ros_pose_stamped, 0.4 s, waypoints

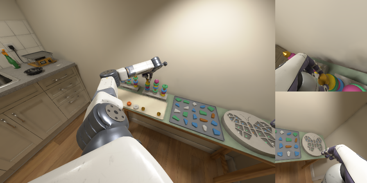R 477 31 424, 0 0 -100, 100 0 0, 96, tips 15 -12 123, 21 106 124, 4 106 125, -13 107 122, -28 104 102. L 494 656 161, 0 0 -100, -2 -100 0, 13, tips 15 -27 124, 15 -65 125, 6 -45 70, -10 -42 62, -22 -40 57. Base. Head 63 40. Camera 89 76 610, 35 68 -64, 89 -46 0
right_pose: {position: {x: 0.4772, y: 0.0307, z: 0.4236}, orientation: {x: -0.707, y: -0.707, z: 0.000, w: 0.000}}
right_gripper: {position: 0.0960}
right_thumb: {thumb_x: 0.0149, thumb_y: -0.0120, thumb_z: 0.1231}
right_index: {index_x: 0.0211, index_y: 0.1056, index_z: 0.1242}
right_middle: {middle_x: 0.0039, middle_y: 0.1063, middle_z: 0.1253}
right_ring: {ring_x: -0.0125, ring_y: 0.1067, ring_z: 0.1216}
right_little: {little_x: -0.0281, little_y: 0.1044, little_z: 0.1022}
left_pose: {position: {x: 0.4941, y: 0.6565, z: 0.1606}, orientation: {x: 1.000, y: -0.009, z: 0.001, w: 0.000}}
left_gripper: {position: 0.0132}
left_thumb: {thumb_x: 0.0147, thumb_y: -0.0267, thumb_z: 0.1241}
left_index: {index_x: 0.0150, index_y: -0.0650, index_z: 0.1251}
left_middle: {middle_x: 0.0062, middle_y: -0.0447, middle_z: 0.0697}
left_ring: {ring_x: -0.0098, ring_y: -0.0420, ring_z: 0.0619}
left_little: {little_x: -0.0218, little_y: -0.0404, little_z: 0.0565}
base: {forward: 0.0000, left: 0.0000, turn_left: 0.000}
head: {pan: 1.094, tilt: 0.694}

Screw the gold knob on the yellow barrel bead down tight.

right_pose: {position: {x: 0.4772, y: 0.0308, z: 0.4235}, orientation: {x: -0.707, y: -0.707, z: 0.000, w: 0.000}}
left_pose: {position: {x: 0.4941, y: 0.6567, z: 0.1610}, orientation: {x: 1.000, y: -0.008, z: 0.001, w: 0.000}}
left_gripper: {position: 0.0000}
left_thumb: {thumb_x: 0.0101, thumb_y: -0.0437, thumb_z: 0.1201}
left_index: {index_x: 0.0207, index_y: -0.0496, index_z: 0.1203}
left_middle: {middle_x: 0.0062, middle_y: -0.0448, middle_z: 0.0694}
left_little: {little_x: -0.0215, little_y: -0.0404, little_z: 0.0567}
base: {forward: -0.0001, left: -0.0002, turn_left: 0.000}
head: {pan: 1.092, tilt: 0.693}
